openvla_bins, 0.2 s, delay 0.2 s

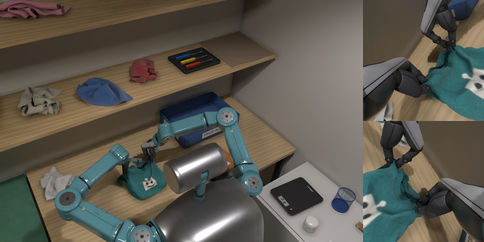R -156 191 1631, 5 83 56, -83 -28 48, 0, tips 16 38 125, 22 49 125, 6 49 126. L -265 237 1562, 1 82 57, 20 56 -80, 0, tips 16 -37 125, 21 -52 126, 6 -48 125. Base. Camera 1311, 4 -76 -65

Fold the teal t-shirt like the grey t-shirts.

129 126 126 129 126 129 0 128 128 128 128 128 128 128 128 128 128 128 126 128 127 127 0 128 128 128 128 128 128 128 128 128 128 128 128
